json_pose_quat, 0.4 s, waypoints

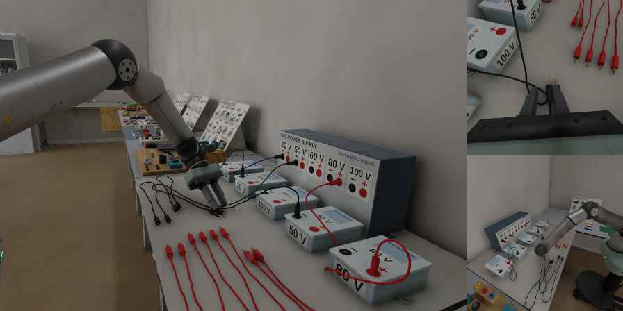R 640 146 27, 17 -68 -71, -97 -25 1, 26. Base. Camera 236 -508 375, 55 80 -25, 83 -56 3
{"arm": {"position": [0.640, 0.146, 0.027], "rotation": [0.235, 0.732, -0.567, 0.296], "gripper": 0.026}, "base": [0.000, 0.000, 0.000]}

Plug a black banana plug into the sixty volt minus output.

{"arm": {"position": [0.637, 0.145, 0.026], "rotation": [0.231, 0.733, -0.568, 0.294], "gripper": 0.021}}
